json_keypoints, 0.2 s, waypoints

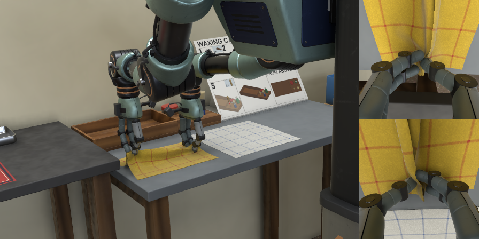R 604 -88 17, 1 0 -100, 100 1 1, 4, tips 0 -12 144, 12 2 146, -12 17 145. L 605 100 53, 1 0 -100, -100 -1 -1, 0, tips 0 10 145, 12 -1 147, -12 -7 145. Base. Camera -564 631 510, 83 -48 -29, -52 -85 -5
{"right": {"points": [603.1, -88.4, 137.0, 592.0, -88.4, 16.9, 616.3, -88.1, 17.1], "thumb": [0.0, -12.0, 144.1], "index": [11.5, 1.9, 145.9], "middle": [-11.5, 16.8, 144.9]}, "left": {"points": [604.4, 100.1, 173.1, 595.5, 100.2, 53.0, 615.5, 100.4, 53.2], "thumb": [0.0, 10.4, 144.6], "index": [11.5, -1.4, 146.9], "middle": [-11.5, -6.8, 145.0]}, "base": [0.0, 0.0, 0.000]}

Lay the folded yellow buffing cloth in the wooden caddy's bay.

{"right": {"points": [602.1, -88.3, 135.3, 592.8, -88.4, 15.3, 612.8, -88.2, 15.4], "thumb": [0.0, -7.7, 142.4], "index": [11.5, -4.1, 143.9], "middle": [-11.5, 17.3, 145.2]}, "left": {"points": [604.5, 100.1, 173.0, 595.5, 100.1, 53.0, 615.5, 100.4, 53.1], "thumb": [0.0, 4.4, 142.5], "index": [11.5, 6.2, 143.5], "middle": [-11.5, -7.1, 144.9]}, "base": [0.2, -0.1, 0.000]}
